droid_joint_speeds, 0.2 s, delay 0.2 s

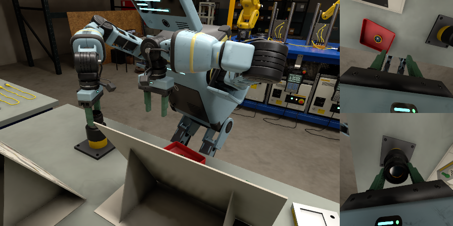R joints 147 5 -119 75 -55 74 107, 551 -10 127, 0 0 -100, 75 66 0, 58. L joints 152 45 -103 118 116 -89 85, 415 184 188, -1 0 -100, 25 -97 -1, 55. Torso joints 376. Base. Camera 861 711 526, -62 -64 -45, -73 69 3

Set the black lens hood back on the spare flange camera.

[0.24, -0.16, -0.41, 0.01, 0.44, -0.24, 1.79, 0.56, 0.00, 0.00, 0.00, 0.00, 0.00, 0.00, 0.00, 0.50, 0.000, 0.000, 0.000, 0.00]
